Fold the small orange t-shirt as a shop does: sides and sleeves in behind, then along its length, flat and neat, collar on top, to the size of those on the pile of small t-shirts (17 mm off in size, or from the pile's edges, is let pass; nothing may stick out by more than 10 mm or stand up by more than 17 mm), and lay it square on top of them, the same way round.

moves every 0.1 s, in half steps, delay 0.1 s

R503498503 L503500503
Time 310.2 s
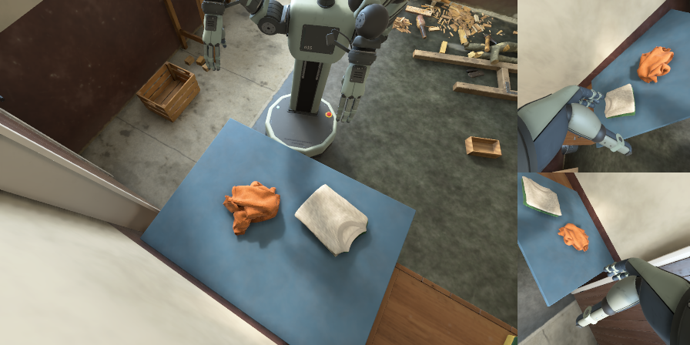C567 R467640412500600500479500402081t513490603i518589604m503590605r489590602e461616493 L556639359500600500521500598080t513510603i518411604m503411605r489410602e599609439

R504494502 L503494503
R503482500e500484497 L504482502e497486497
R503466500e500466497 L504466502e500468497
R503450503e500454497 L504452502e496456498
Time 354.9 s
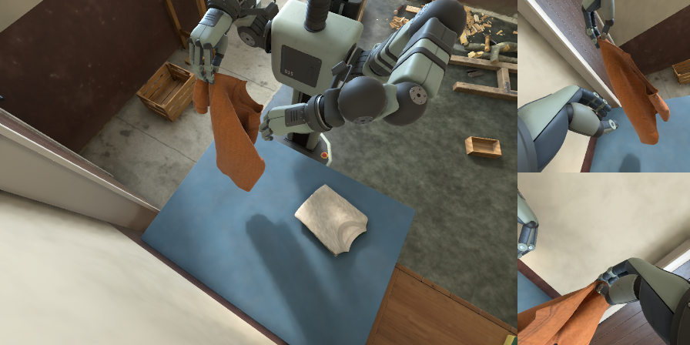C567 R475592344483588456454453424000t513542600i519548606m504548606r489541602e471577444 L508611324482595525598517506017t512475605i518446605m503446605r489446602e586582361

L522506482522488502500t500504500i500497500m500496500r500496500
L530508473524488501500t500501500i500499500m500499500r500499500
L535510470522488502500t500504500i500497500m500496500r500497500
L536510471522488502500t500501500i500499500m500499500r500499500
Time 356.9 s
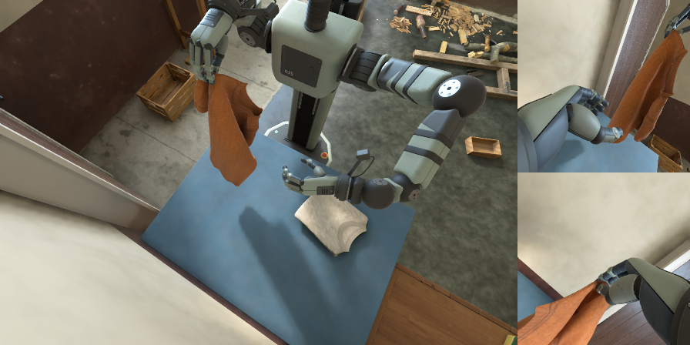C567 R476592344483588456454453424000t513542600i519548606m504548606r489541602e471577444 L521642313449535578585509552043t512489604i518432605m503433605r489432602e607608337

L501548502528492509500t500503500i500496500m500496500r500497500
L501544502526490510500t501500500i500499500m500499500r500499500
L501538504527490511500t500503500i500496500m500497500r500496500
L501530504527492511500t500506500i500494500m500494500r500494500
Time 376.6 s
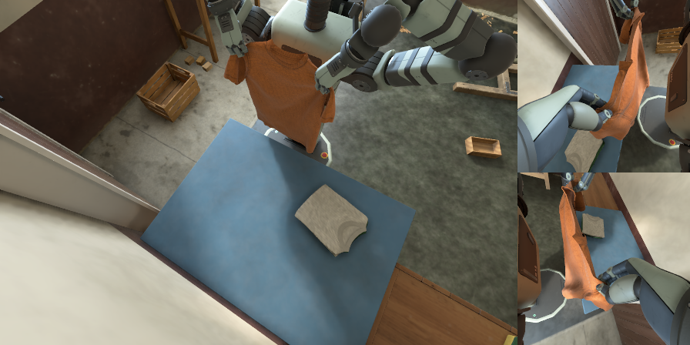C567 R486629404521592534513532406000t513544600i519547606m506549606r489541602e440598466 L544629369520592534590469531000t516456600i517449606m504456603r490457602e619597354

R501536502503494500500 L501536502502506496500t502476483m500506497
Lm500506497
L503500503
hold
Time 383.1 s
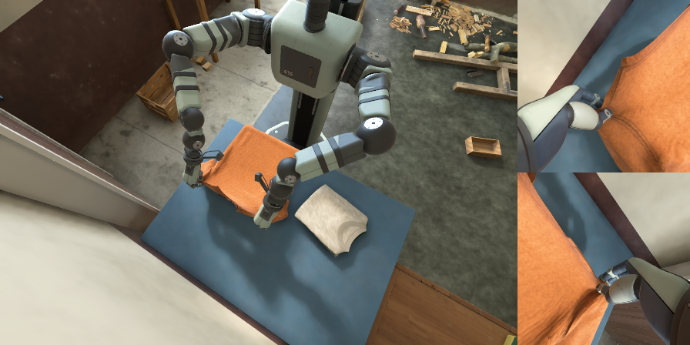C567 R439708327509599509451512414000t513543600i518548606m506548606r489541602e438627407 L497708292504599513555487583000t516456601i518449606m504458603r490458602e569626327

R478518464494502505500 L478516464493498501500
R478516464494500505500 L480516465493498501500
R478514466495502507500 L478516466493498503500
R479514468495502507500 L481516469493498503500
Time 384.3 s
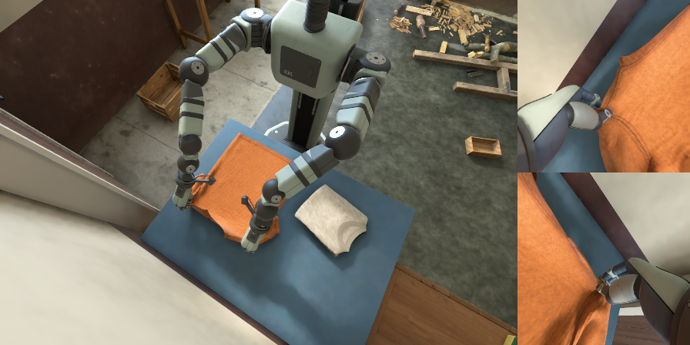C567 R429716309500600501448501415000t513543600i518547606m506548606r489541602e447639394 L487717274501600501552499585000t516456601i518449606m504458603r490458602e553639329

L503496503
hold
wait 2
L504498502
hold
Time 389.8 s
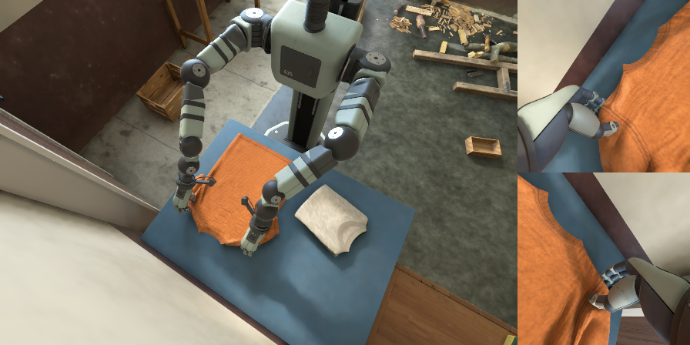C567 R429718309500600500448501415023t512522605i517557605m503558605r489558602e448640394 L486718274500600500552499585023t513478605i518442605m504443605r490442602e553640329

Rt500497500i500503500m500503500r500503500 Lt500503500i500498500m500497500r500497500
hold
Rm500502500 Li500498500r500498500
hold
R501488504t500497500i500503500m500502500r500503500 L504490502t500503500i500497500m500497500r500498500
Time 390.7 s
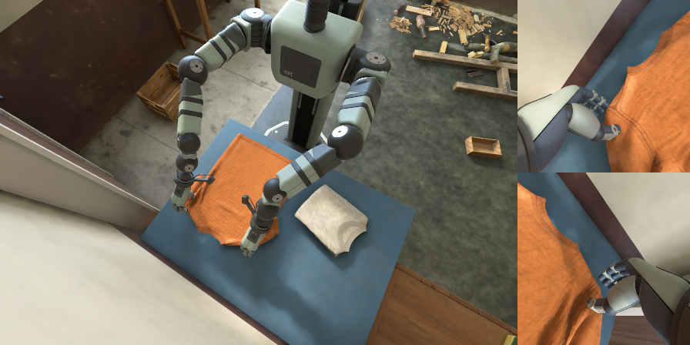C567 R428713310500600500448500414036t512515605i517563605m503563605r489564602e447638395 L487713274500600500552499585035t512484604i518437605m504437605r490436602e554637329

R494446518t500499500i500501500m500501500r500501500 L518446503t500501500i500499500m500499500r500499500e517470499
R496448524500494500500t501496500i500504500m500504500r500504500 L523448507500506500500t500504500i500496500m500496500r500496500
R498448530500488500500t501499500i500501500m500501500r500501500 L527448511500512500500t500501500i500499500m500499500r500499500
R499448540500484500500t500496500i500503500m500503500r500503500 L537446517500516500500t500504500i500497500m500497500r500496500
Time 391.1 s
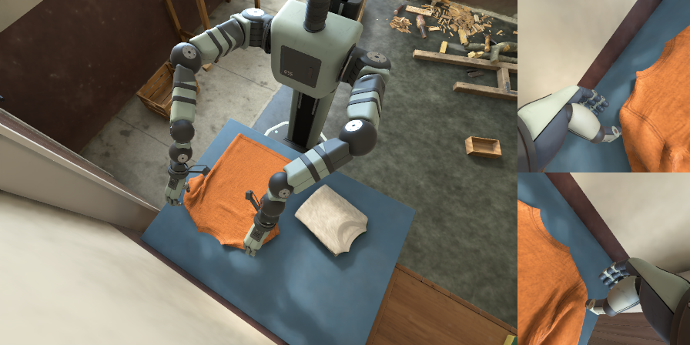C567 R427702313500600500451500413041t512512605i518566605m503566605r489567602e443631400 L491702274500600500555500584041t512487604i518434605m504434605r490433602e560630328

R499444547500484500500t500499500i500501500m500501500r500501500 L543442522500516500500t500501500i500499500m500499500r500499500
R501442556500484500500t500497500i500502500m500502500r500503500 L549442525500516500500t500503500i500497500m500497500r500498500
R502442560502484499500t500499500r500501500 L552442530500516500500t501501500i500499500m500499500
R503444562502484499500t500498500i500502500m500502500r500502500 L554444531502516499500t501502500i500498500m500498500r500498500
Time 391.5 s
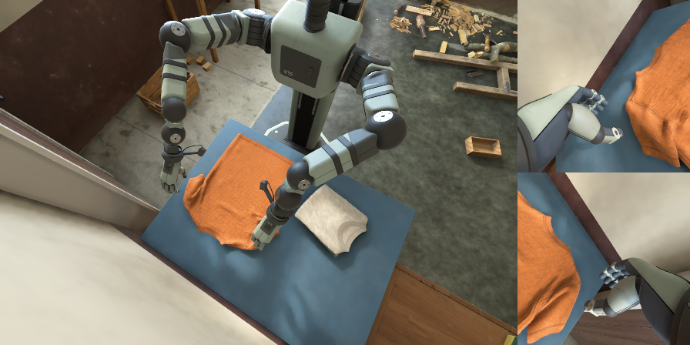C567 R427691323500600500461500408046t513510605i518568605m503568605r489569602e437622411 L500691278500600500564500577045t512490605i518431605m503431605r489431602e573621328

R503448562502484499500 L554446531502516499500
R504450559500484500500 L551450528500516500500
R503454554500484500500t500499500i500501500m500501500r500501500 L545454528500516500500t500501500i500499500m500499500r500499500e557488510
R502462544500484500500 L539460523500516500500t500501500
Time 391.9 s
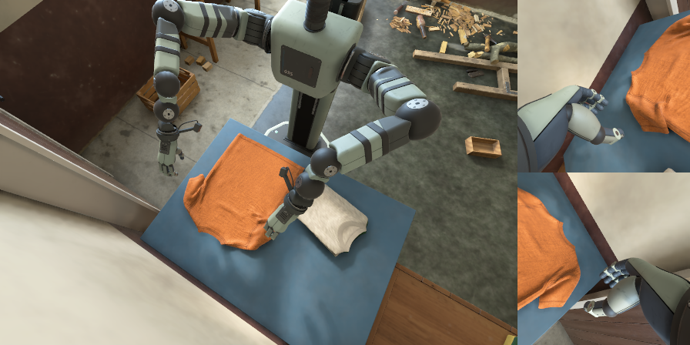C567 R427680335500600500472500404048t512509605i518570605m503570605r489570602e432615425 L510680284500600500573500569048t513491605i518430605m503430605r489430602e587614330

R502470534502486499500 L531470519502514499500
R501482520502490499500 L519482511502510499500
hold
R501500502500500500500
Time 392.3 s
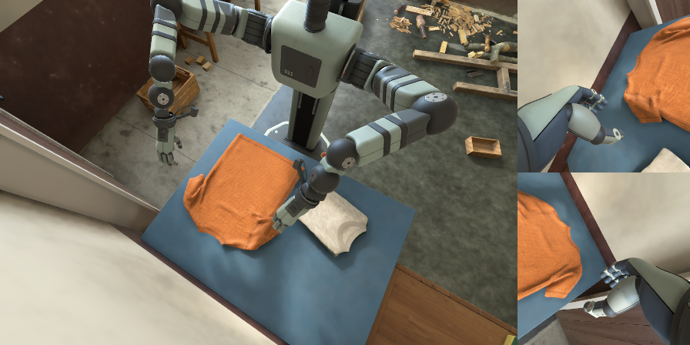C567 R427675341500600500481500402049t512508605i518570605m503570605r489571602e431613433 L516675288501600500578499562049t513491605i518430605m503430605r489429602e596613332

hold
hold
hold
hold
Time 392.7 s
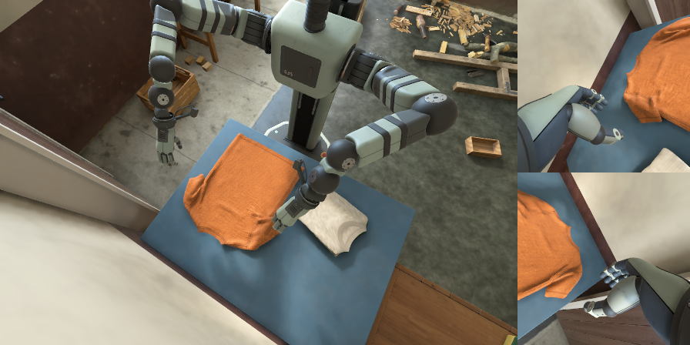C567 R427675341500600500480500402049t512508605i518570605m503570605r489571602e431613433 L515675287501600501578499562049t513491605i518430605m503430605r489429602e596613332

R503514500500490500500i500499500 L498514501498510501500m500501500r500501500
R503530497500480500500t500501500m500499500r500499500 L496532501500520500500t500499500i500501500
R503548495500474500500t500504500i500497500 L493548501500526500500t500495500i499503500
R505556493500474500500t500501500i500498500 L490554500500526500500t500499500i500501500m500501500r500501500
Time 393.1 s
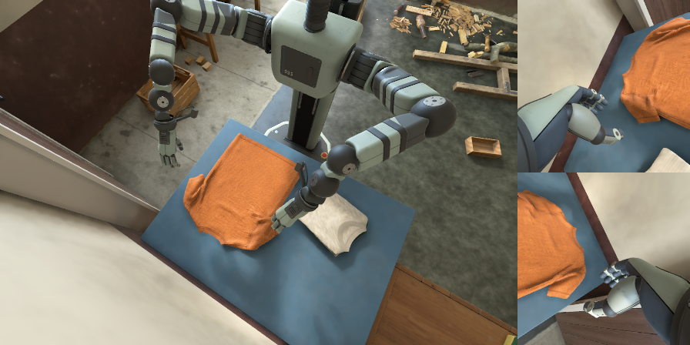C567 R428679340500600501489501401048t512509605i518570605m503570605r489570602e430615433 L515679287501600500584499555048t513491605i518430605m503430605r489430602e596615331

R508564494500474500500t500504500i500497500m500498500r500498500 L490562500500526500500t500496500i500502500m500502500r500501500
R508568494500474500500t501511499i500494500m500496500e488544479 L488568502500526500500t500499500r500502500
R508570494500474500500t500501500i500499500m500499500 L488570502500526503500t500497500i500502500m500501500
R508572494500474500500m500499500r500498500 L490572503500526503500t499500500m500502500
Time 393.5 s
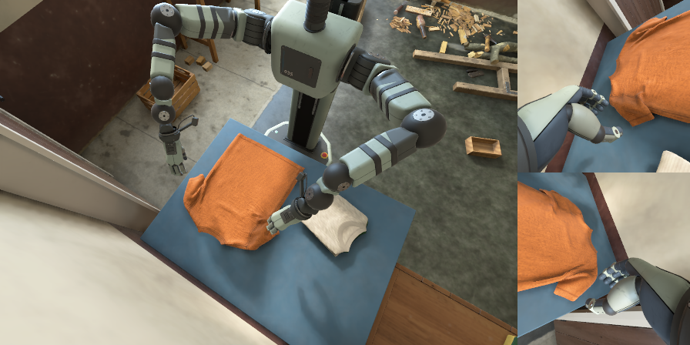C567 R429693339500600501508501400037t513516604i518565605m503567605r489569602e428621430 L512693287501600500593499538043t513488605i518432605m503432605r490431602e594621328

R508568494498474501500 L491568502500524500500r500501500
R507564497498474501500t500499500i500500501m500498500r500498500 L493564501500526500500t499500500i500501500r500502500
R506554498499476498500i500499500 L494556502500526500500t500499500m500501500
R504546499500476500500i500499500m500499500 L497548503500524500500
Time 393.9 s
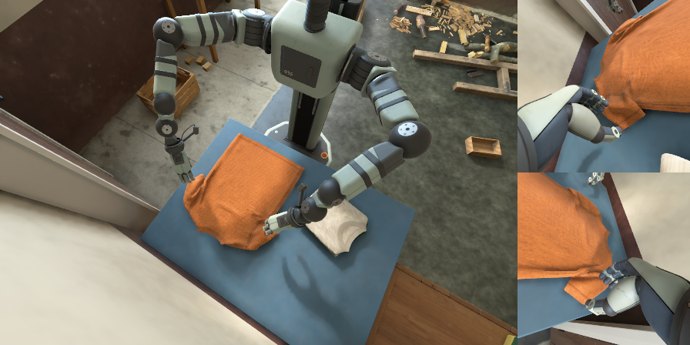C567 R430707337500600500527500404041t513513605i518566606m503566605r489567602e427629425 L510707287501600500598499520041t512487605i518434605m503434605r490433602e589628325

R503538500 L498538501500514500500e484532493
R501532502500494500500 L501532502
R503530503 L503528503
R503526503 L503526503498500501500
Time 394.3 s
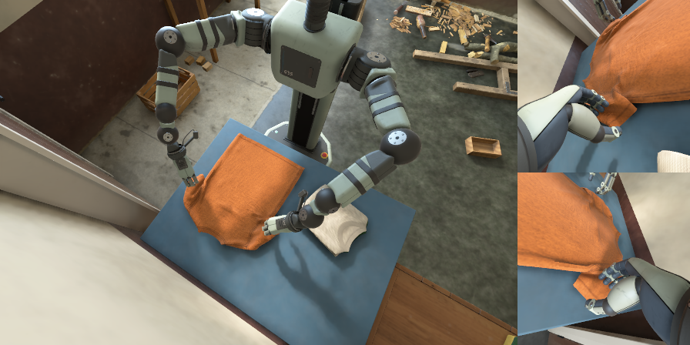C567 R430715337500600501536501407040t513513605i518565605m503566605r489566602e427634422 L510715287501600500599499512040t512487605i518434605m504434605r490434602e586634323

R501524502 L501524502
R501522502 L501522502
R501518502 L501518502
R500512503 L501514502
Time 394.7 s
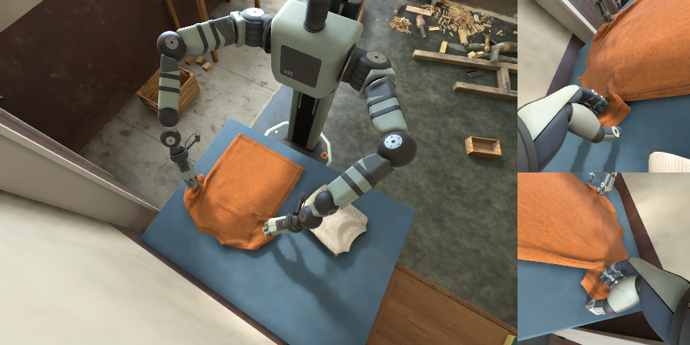C567 R431721337500600501536501407040t513513605i518565605m503566605r489566602e427637420 L510720287501600500599499512040t512487605i518434605m504434605r490434602e586637323

R501508504
Ri500501500
hold
Li500501500
Rt500502500i500499500m500499501r500498500 Lt500499500i500502500m500502500r500502500
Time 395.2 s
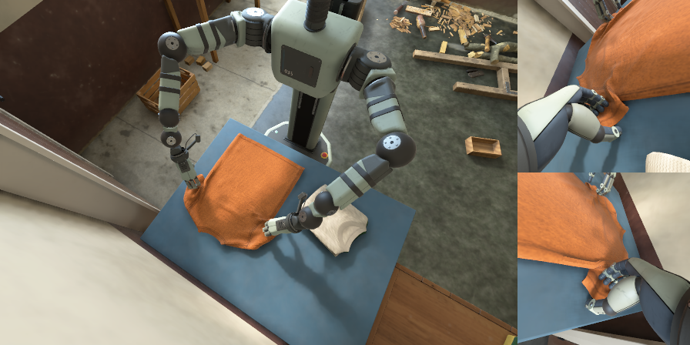C567 R431721336500600500536500407040t513513605i517565605m503565605r489566602e427638420 L510721287500600500599500512039t512487605i518434605m504434605r490434602e585638323

Rt500505499i500498500m500499500r500495500 Lt501495500i500503500r500505500
Rt500501500i500499500r500498500 Lt500499500i500501500m500501500r500502500
R499504506t500504500i500498500r500497500 Lt500496500i500503500m500501500r500503500
Rt501513498i500493499m500496500r500496500 Lt501487497i500508499m500505499r500505500
Rt500502500i500498500m500498501r500498500 Lt500498500i500503500m500503500r500502500
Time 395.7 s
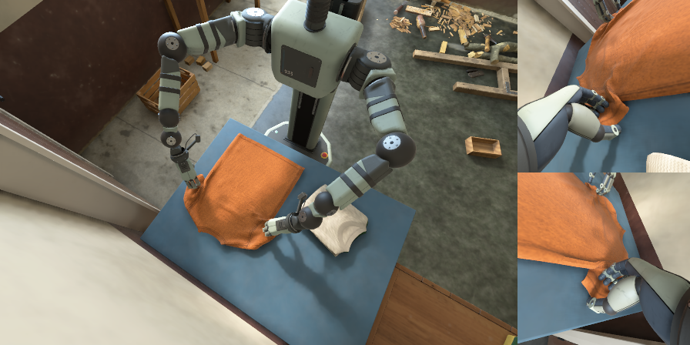C567 R431721336500600500536500407034t513517604i517564605m503564604r489562603e427638420 L510721287500600500599500512034t513483605i518436605m504436605r490438602e585638323

Rt500501500i500499500m500500501r500498500 L503502503t500496500i500503500r500502500
Rt500510498i500493499m500497500r500497500 Lt501490498i500507499m500503500r500503500
R501504504t502521493i500488497m500494498 Lt501484495i500510498m500505499r500504500
Rt502525490i500485496m500492498r500497500 Lt501485495i500511498m500506499r500504500
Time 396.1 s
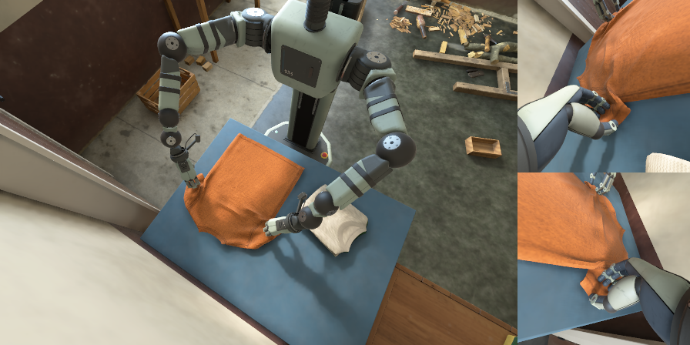C567 R431721336500600500536500407020t513527603i517558604m503561604r489559603e427638420 L510722287500600500599500512018t513472603i518442605m504440605r490442602e585638323

Rt502520490i500487496m500492498r500497500 Lt501490497i500508498m500505499r500504500
Rt502513494i499490497m500493499r500496500 Lt501493498i500506499m500505499r500504500
Rt501508498i499491498r500496500 Lt500494498i500505499m500505499r500504500
Rt499482508i500507503m500504503r500498500 Lt500493497i499506498m500505499r500504500
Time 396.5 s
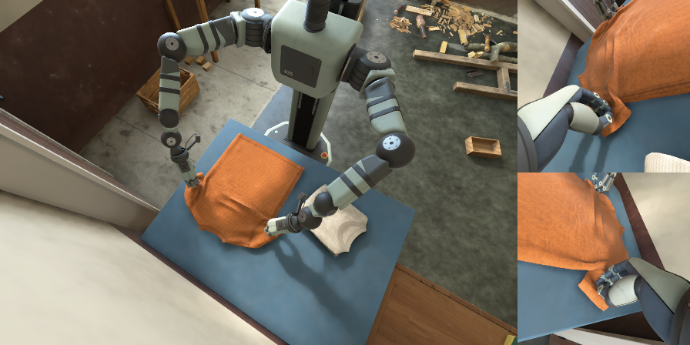C567 R431721337500600501535500407000t514544597i517549603m503551602r489554603e427638420 L510722287501600500599499512000t514460599i518451603m504447604r490447603e585638322

Ri501504502m500502503 Lt501491496i499507497m500504499
Rt500492504i500502501m500502502r500497500 Lt499514505i500497502m500498502r500500499
Rt501512496i500495499m500498500 Lt499512505i500495502m500496502r500501500
Rt503526488i499488496m500495498 Lt500503502i500501500m500499501r500502500
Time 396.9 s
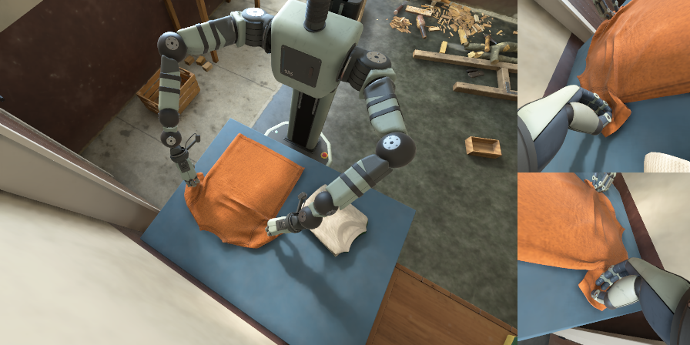C567 R431721337500600501535500406008t513531603i517551604m503552604r489552603e427638420 L510722287501600500599499512001t513463601i517451604m504449604r490449602e585638323

Rt503524487i500487495m500494497r500498500 Lt500505502i500498501m500500501r500499500
Rt502514493i500491496m500496499r500498500 Lt500500501i500499500m500499500r500501500
Rt502507497i500492497m500499500 Lt501493498i500504499m500502500r500502500
Rt500486506i499503502m500504503 Lt502482492i500510496m500505498
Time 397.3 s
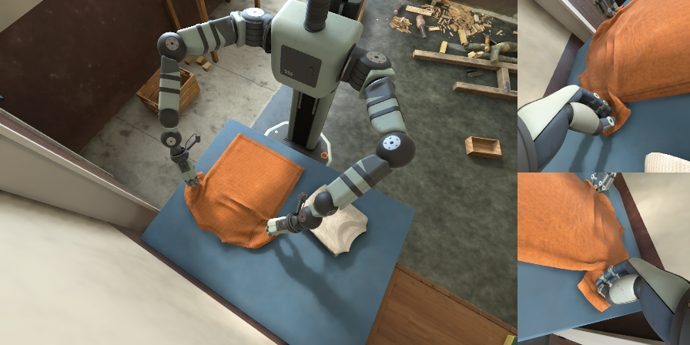C567 R431721337500600501535500406000t513545599i518548604m503548603r489549603e427638420 L510722287501600500599499512006t513468604i517450604m504448604r490450602e585638323

Ri499500502m500500503 Lt504473485i500516494m500508497r500502500
Rt500490504i500504501m500503502r500499500 Lt504475483i499516492m500508496
Rt501506498i500499499m500499499r500497500 Lt504479486r500501500
Rt502516494i500494497m500497498 Lt504485491i497513494m500505498r500502500
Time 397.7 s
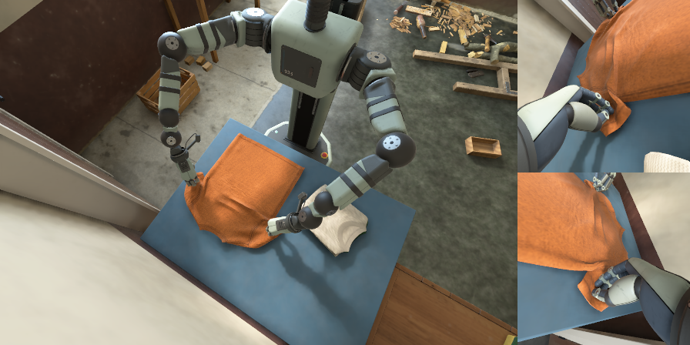C567 R431721337500600501535500406003t513533604i517548605m503549605r489548603e427638420 L510722287501600500599499512000t513450595i520458602m503454602r490453602e585638323

Rt501514495i500495498 Lt499522511i498492505m500497504r500499500
Rt502513494i499493498m500496499 Lt500515509i498492504m500496503r500502500
Rt504522487i499486494m501494498 Lt499519510i498491504m500496503
Rt505527482i499482492m501493497 Lt500512507i499498502m500500501r500506500
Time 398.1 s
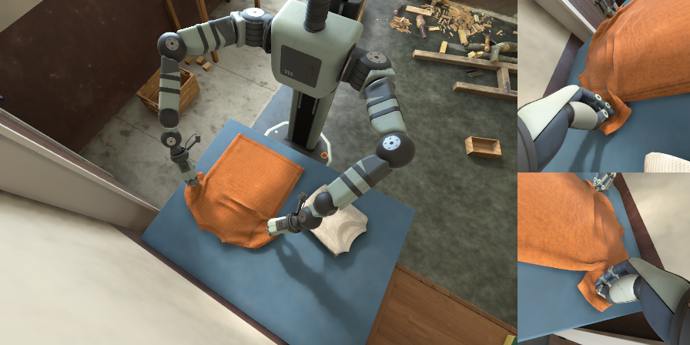C567 R431721337500600501535500407000t513542601i517548604m503546603r489546603e427638420 L510722287501600500599499512000t512451597i518458603m503455604r490454602e585638323

Ri499482491m501493496r500499500 Lm500502501r500506500
Lt501510506i499501501m500503501r500506500
Rt500490505i500502502m499502502r500498500 Lt501509505i499503500m501504500
Rt500493505i500499501m499499502r500495500 Lt501507504m501505500
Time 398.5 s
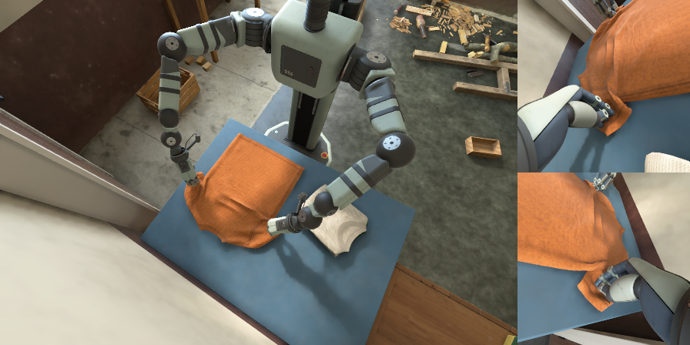C567 R431721337500600501535500406000t512546600i518547604m504546603r489545603e427638420 L510722287501600500599500512000t511452600i518457605m503457605r489460603e585638323

Rt500495504i500498501m499498502r500494500 Lt501507504i500504499m501506500
Rt501501501i500495500m500496500r500495499 Lt502503502i499504499m501503499
Rm500494500 Lt503489494i498513494m501507495
Ri500494499m500494499 Lt505474484i496523488m501513492
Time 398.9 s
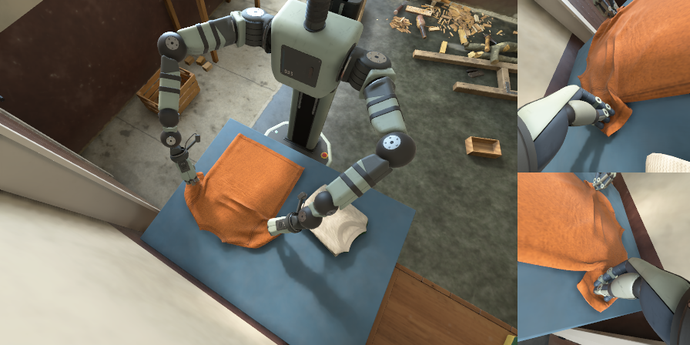C567 R431721337500600500535500406000t512538605i518546606m503544606r489539602e427638420 L510721287500600500599500512000t512453602i519456606m503458606r489461603e585638323

Ri500493498m500494499 Lt507471480i496526486m502515492
hold
Rt502513496i498494498m501496498
Rt504529487i497486494m502492496
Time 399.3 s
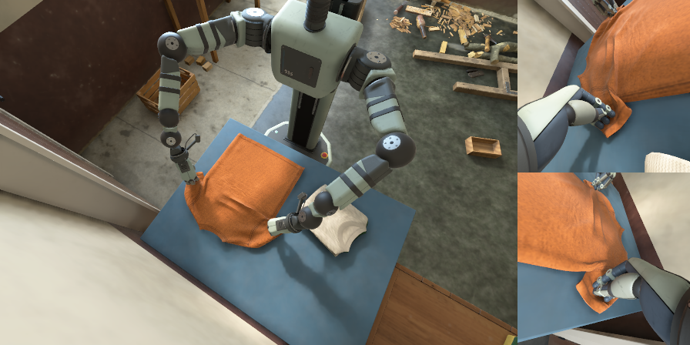C567 R431721336500600500535500406000t512537605i519543606m503540606r489539602e427638420 L510722287501600500599499512000t511448600i518460605m503464604r489461603e585638323

Rt507540475i497479488m502488492
Rt508539474i497477487
Lm501507496
Rt507533476
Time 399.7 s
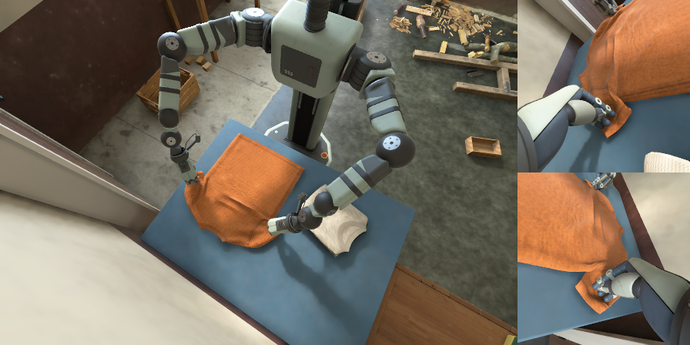C567 R431721337500600501536500407000t512546602i518541605m503540605r489539602e427638420 L510722287501600500599499512000t511447599i518460605m504466602r489461603e585638323

Rt508532477
hold
Rt508530478
L500498500500502500500
R495502504500496500500 L502498499500504500500
R491502502500494500500 L503500495500506500500
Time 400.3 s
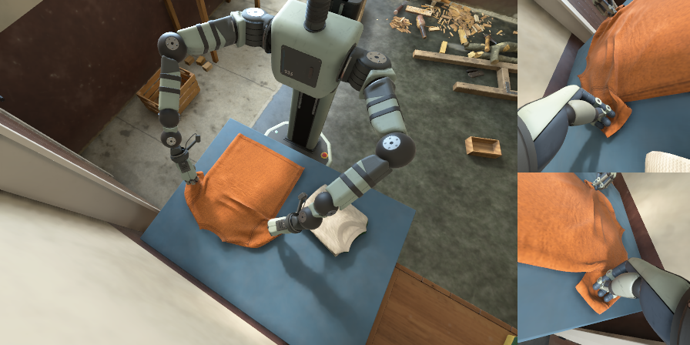C567 R431721337500600501536500407000t511549601i518541605m503539605r489539602e427638420 L510722287501600500599499511000t511447599i518460605m504467603r489461603e585638323

R488502502498492501500 L505500491500508500500
R487502500498492501500 L507498489500508500500
R486502501500492500500 L508498488500508500500
R486500501501492502500 L508498488500508500500
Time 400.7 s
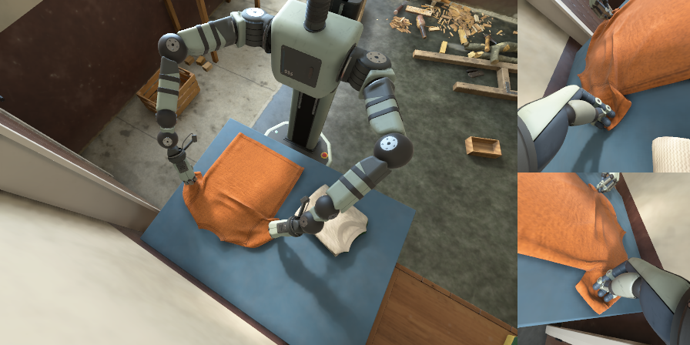C567 R428721336500600500541500409000t511549601i518541605m503539605r489539602e427638419 L511722285501600500600499505000t511447599i518460605m504467603r489461603e584639322

R486500501501490502500 L507498487500508500500
R484500500500490500500 L507498487500508500500
R484500500500492500500 L507500487500508500500
R484500500500492500500 L508500488500508500500
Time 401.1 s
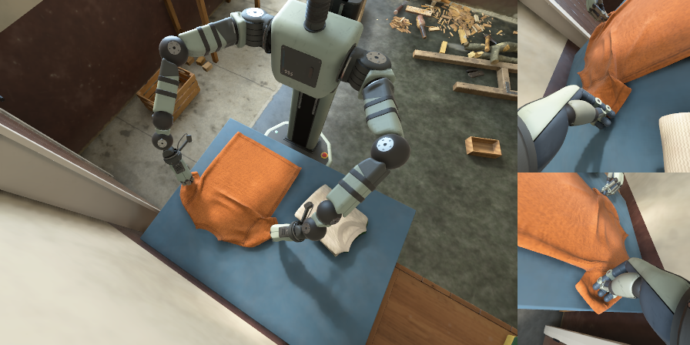C567 R425721336500600500547500412000t511549601i518541605m503539605r489539602e428639417 L512722281501600500600499499000t511447599i518461605m504467603r489461603e582640322

R486500501500492500500 L507498489500508500500
R488500502500492500500 L507498489500508500500
R490500500500492500500 L507498492500508500500
R493500501498492501500 L503498495500508500500
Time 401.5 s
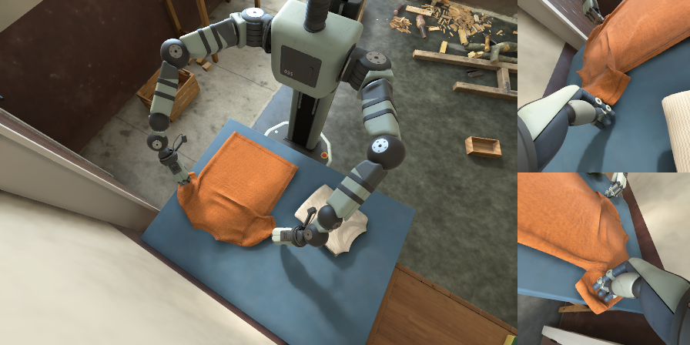C567 R422721336501600501552500414000t511549601i518541605m503539605r489539602e429640416 L514722278501600500600499494000t511447599i518461604m504467603r489461603e580641322

L502498499t501514506i499498501m499492503r500496500
Lt501516506
Lt501515505i500499499m499492502
Lt501514505i500502499
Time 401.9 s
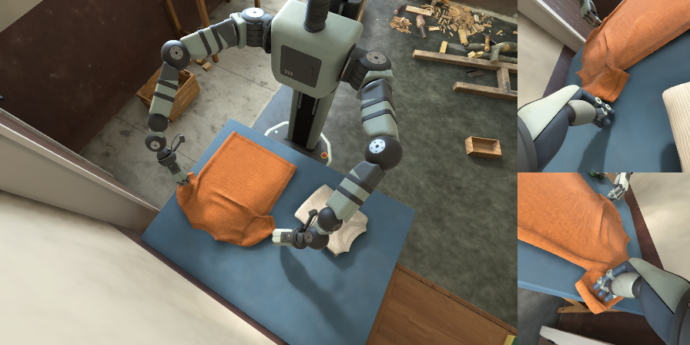C567 R422721336500600500554500416000t511549601i518541605m503539605r489539602e430641415 L514722278501600500600499491000t511450601i518456606m504466602r489458602e579641322

Li500502498
Lt500513505i500501498
Li500500497
Lm498492503
Lt499513504i501498499m498492503
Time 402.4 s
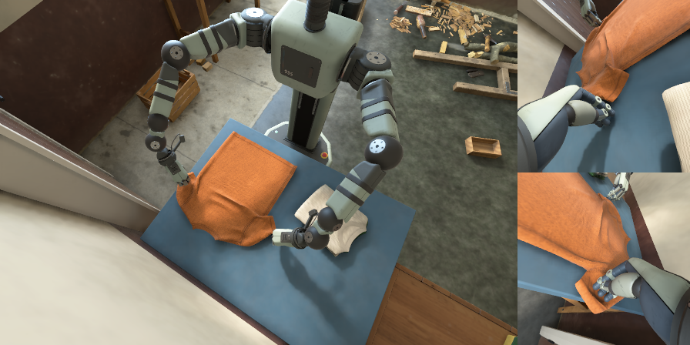C567 R422721336500600500554500416000t511549601i518541605m503539605r489539602e430641415 L514722278501600500600499491000t511452601i519459604m504465601r489458603e579641322

Lt499512504i501499500
Lt499511503
Lm499494503
Lt498510503i501499501
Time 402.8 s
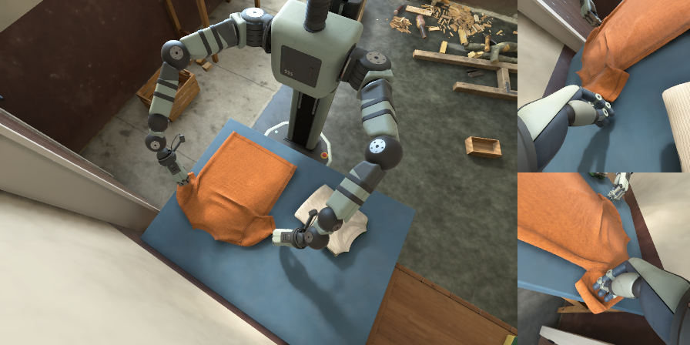C567 R422721336500600500554500416000t511549601i518541605m503539605r489539602e430641415 L514722278501600500600499491000t512452601i520459602m503463601r489458603e579641322

Rt508529479 Lt498509503i501501500m499495502
R500494503t506522485i498484491m501492495r500501500 L503492503t497510504i502501500m499494503r500499500
R501486502t503508496i499491496m501496498 L503484503t497512505i501499500m499493503
R503476503500500500500t501489502i500501500m500504500r500506500 L503474503t496518505i502492502m498489503r500495500
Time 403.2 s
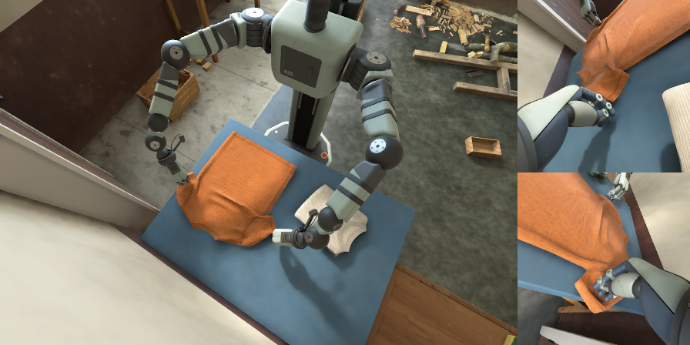C567 R421721336500600500554500416000t512548601i518541605m504540605r489539602e430640415 L514721278501600500600499491000t512453602i521461602m503462601r489457603e579641322

R504470502t500487503i499502501m500502500r500503500 L501468504t496514504m499493503r500500499
R503466503t500487502i499503500m500505500r500505500 L503464503t496514503i501493501m499492502r500497500
R504464505t500490503i500501500m500503500r500501500 L504462505t497507501i500499500m500497501r500501500
R506460508500506500500t500487503i501505501m499506501r500504500 L505460509500494500500t500505500i499498500m501496500r500497500
